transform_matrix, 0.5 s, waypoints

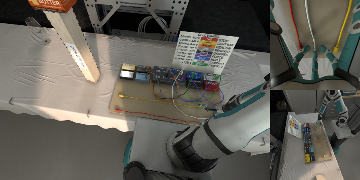R 323 -298 41, 0 -5 -100, 59 -80 4, 99, tips 0 -118 127, 112 -37 129, 13 17 146, -19 27 149, -21 -7 147. Base. Camera 4 197 870, 46 8 -88, 17 -99 0
matrix: 0.806 0.592 0.002 0.323 0.591 -0.805 -0.054 -0.298 -0.031 0.045 -0.999 0.041; gripper: 0.099; thumb: 0.000 -0.118 0.127; index: 0.112 -0.037 0.129; middle: 0.013 0.017 0.146; ring: -0.019 0.027 0.149; little: -0.021 -0.007 0.147
base: 0.000 0.000 0.000

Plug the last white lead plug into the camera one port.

matrix: 0.806 0.592 0.002 0.324 0.592 -0.805 -0.050 -0.300 -0.028 0.041 -0.999 0.048; gripper: 0.113; middle: 0.013 0.018 0.146; ring: -0.031 0.043 0.152
